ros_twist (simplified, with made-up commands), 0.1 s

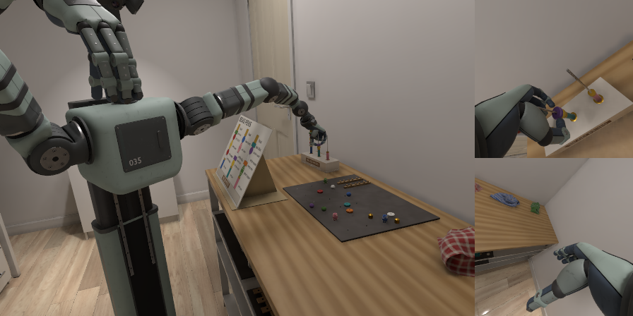R 516 -220 467, 0 0 -100, 100 0 0, 81, tips 13 -10 103, 18 89 104, 3 90 105, -11 90 102. L 140 832 99, 1 -6 -100, -25 -97 6, 15, tips 14 -19 91, 14 -58 92, 6 -37 56, -8 -34 50. Base. Camera 886 -377 482, -70 65 -28, 70 71 -9

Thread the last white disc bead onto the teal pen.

right_twist: {linear: {x: 0.000, y: 0.000, z: 0.000}, angular: {x: 0.00, y: 0.00, z: 0.00}}
right_gripper: {position: 0.081}
right_thumb: {thumb_x: 0.000, thumb_y: 0.000, thumb_z: 0.000}
right_index: {index_x: 0.000, index_y: 0.000, index_z: 0.000}
right_middle: {middle_x: 0.000, middle_y: 0.000, middle_z: 0.000}
right_ring: {ring_x: 0.000, ring_y: 0.000, ring_z: 0.000}
left_twist: {linear: {x: 0.000, y: 0.000, z: 0.000}, angular: {x: 0.00, y: 0.00, z: 0.00}}
left_gripper: {position: 0.014}
left_thumb: {thumb_x: 0.000, thumb_y: 0.000, thumb_z: 0.000}
left_index: {index_x: 0.000, index_y: 0.000, index_z: 0.000}
left_middle: {middle_x: 0.000, middle_y: 0.000, middle_z: 0.000}
left_ring: {ring_x: 0.000, ring_y: 0.000, ring_z: 0.000}
cmd_vel: {linear: {x: 0.000, y: 0.000}, angular: {z: 0.00}}
